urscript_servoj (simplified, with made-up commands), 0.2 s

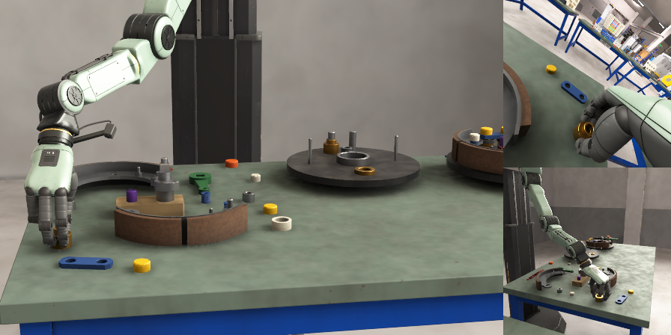R joints 23 42 39 19 -47 -32, 783 -220 846, 0 0 -100, 100 1 0, 31, tips 19 29 148, 31 79 150, 8 80 149, -13 48 75. Torso joints 734. Base. Camera 2167 189 1349, -97 -4 -26, -4 100 0
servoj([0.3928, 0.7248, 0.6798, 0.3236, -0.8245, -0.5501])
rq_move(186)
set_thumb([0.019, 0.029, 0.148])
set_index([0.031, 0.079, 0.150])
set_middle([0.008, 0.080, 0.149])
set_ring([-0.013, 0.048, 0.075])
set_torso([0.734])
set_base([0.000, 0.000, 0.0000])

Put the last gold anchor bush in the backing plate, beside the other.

servoj([0.3929, 0.7062, 0.7563, 0.3082, -0.8781, -0.5265])
rq_move(219)
set_thumb([0.021, 0.053, 0.142])
set_index([0.029, 0.066, 0.146])
set_middle([0.008, 0.068, 0.146])
set_ring([-0.013, 0.048, 0.073])
set_base([0.000, 0.000, -0.0001])
